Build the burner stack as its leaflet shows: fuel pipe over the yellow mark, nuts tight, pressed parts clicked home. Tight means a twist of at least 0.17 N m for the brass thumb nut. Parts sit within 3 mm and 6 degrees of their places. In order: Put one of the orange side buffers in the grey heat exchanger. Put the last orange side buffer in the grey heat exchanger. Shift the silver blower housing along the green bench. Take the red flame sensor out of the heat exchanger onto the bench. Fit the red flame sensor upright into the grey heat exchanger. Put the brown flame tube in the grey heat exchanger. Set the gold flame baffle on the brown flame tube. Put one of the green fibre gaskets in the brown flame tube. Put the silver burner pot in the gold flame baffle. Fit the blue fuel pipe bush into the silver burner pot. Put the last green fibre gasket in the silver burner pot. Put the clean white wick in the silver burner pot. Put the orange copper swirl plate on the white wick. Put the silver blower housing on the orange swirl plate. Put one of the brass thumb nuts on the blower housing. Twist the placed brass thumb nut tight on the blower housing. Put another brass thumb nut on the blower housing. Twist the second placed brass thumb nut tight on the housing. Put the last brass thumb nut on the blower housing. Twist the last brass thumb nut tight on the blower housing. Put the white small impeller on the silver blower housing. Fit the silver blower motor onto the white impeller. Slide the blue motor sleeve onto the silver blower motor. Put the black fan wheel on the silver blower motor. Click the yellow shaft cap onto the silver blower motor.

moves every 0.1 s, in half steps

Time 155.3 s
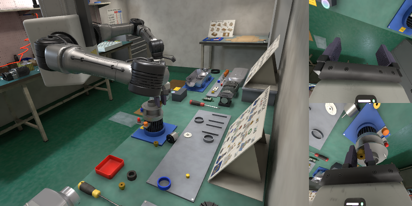C527 R496609471500600500407500464022e488544392 L495598549500600500460500408094e463530620

R494500498500556500507
R500500498500510500500
R506500502500454500500
R510498504500410500500
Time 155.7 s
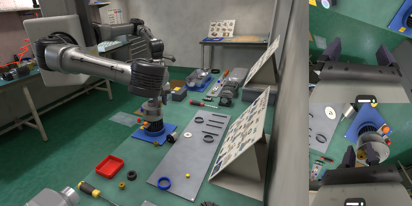C527 R496609471500600500409500459029e488545391 L495598549500600500460500408094e463530620

R510498508500388500500e511474514
R510500508500392500497e511474516
R514500497500430500500
R518500487500472500500
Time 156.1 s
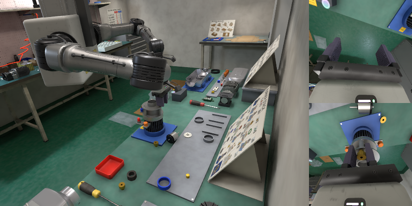C527 R499609471500600500450500414026e490540393 L496598549500600500460500408094e463530620

R516500491
R506500508
R483500523
R461500527
